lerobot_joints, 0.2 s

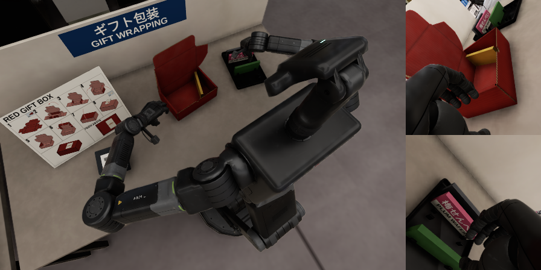R joints 46 55 -59 107 29 -85 56, 472 -341 914, -11 -25 -96, 97 -25 -5, 25, tips 15 27 124, 21 67 125, 4 67 125, -12 68 122, -27 69 109. L joints 44 63 -66 103 108 -33 -58, 428 192 905, 18 -24 -95, -33 90 -29, 45, tips 15 -17 124, 21 -77 125, 4 -77 125, -13 -78 122, -27 -79 109. Torso joints 369. Base. Camera -60 317 1818, 31 -23 -92, -57 -82 1
{"right_j1.pos": 45.9, "right_j2.pos": 55.1, "right_j3.pos": -58.7, "right_j4.pos": 107.3, "right_j5.pos": 28.5, "right_j6.pos": -84.7, "right_j7.pos": 55.9, "right_grip.pos": 26, "right_thumb_x.pos": 14.7, "right_thumb_y.pos": 26.6, "right_thumb_z.pos": 124.1, "right_index_x.pos": 21.3, "right_index_y.pos": 66.8, "right_index_z.pos": 125.0, "right_middle_x.pos": 4.3, "right_middle_y.pos": 66.9, "right_middle_z.pos": 125.4, "right_ring_x.pos": -12.3, "right_ring_y.pos": 67.9, "right_ring_z.pos": 121.9, "right_little_x.pos": -27.3, "right_little_y.pos": 69.4, "right_little_z.pos": 109.2, "left_j1.pos": 44.2, "left_j2.pos": 63.1, "left_j3.pos": -66.2, "left_j4.pos": 103.3, "left_j5.pos": 107.8, "left_j6.pos": -33.2, "left_j7.pos": -58.0, "left_grip.pos": 47, "left_thumb_x.pos": 14.9, "left_thumb_y.pos": -16.7, "left_thumb_z.pos": 124.2, "left_index_x.pos": 20.9, "left_index_y.pos": -76.9, "left_index_z.pos": 125.3, "left_middle_x.pos": 3.9, "left_middle_y.pos": -77.1, "left_middle_z.pos": 125.4, "left_ring_x.pos": -13.0, "left_ring_y.pos": -77.9, "left_ring_z.pos": 121.8, "left_little_x.pos": -27.5, "left_little_y.pos": -79.0, "left_little_z.pos": 108.8, "t1.pos": 369.0, "forward.pos": 0.0, "left.pos": 0.0, "turn_left.pos": 0.0}

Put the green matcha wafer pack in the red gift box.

{"right_j1.pos": 46.6, "right_j2.pos": 55.4, "right_j3.pos": -59.1, "right_j4.pos": 106.6, "right_j5.pos": 29.0, "right_j6.pos": -85.9, "right_j7.pos": 57.2, "right_grip.pos": 27, "right_thumb_x.pos": 14.8, "right_thumb_y.pos": 26.3, "right_thumb_z.pos": 124.2, "right_index_x.pos": 21.3, "right_index_y.pos": 66.9, "right_index_z.pos": 125.0, "right_middle_x.pos": 4.3, "right_middle_y.pos": 67.1, "right_middle_z.pos": 125.4, "right_ring_x.pos": -12.2, "right_ring_y.pos": 67.2, "right_ring_z.pos": 121.9, "right_little_x.pos": -27.4, "right_little_y.pos": 69.5, "right_little_z.pos": 109.2, "left_j1.pos": 44.3, "left_j2.pos": 63.1, "left_j3.pos": -66.2, "left_j4.pos": 103.4, "left_j5.pos": 107.8, "left_j6.pos": -33.2, "left_j7.pos": -58.0, "left_grip.pos": 48, "left_thumb_x.pos": 15.0, "left_thumb_y.pos": -16.4, "left_thumb_z.pos": 124.2, "left_index_x.pos": 20.9, "left_index_y.pos": -77.4, "left_index_z.pos": 125.3, "left_middle_x.pos": 3.9, "left_middle_y.pos": -77.6, "left_middle_z.pos": 125.4, "left_ring_x.pos": -13.0, "left_ring_y.pos": -78.1, "left_ring_z.pos": 121.8, "left_little_x.pos": -27.5, "left_little_y.pos": -79.2, "left_little_z.pos": 108.8, "t1.pos": 368.7, "forward.pos": 0.0, "left.pos": 0.0, "turn_left.pos": 0.0}
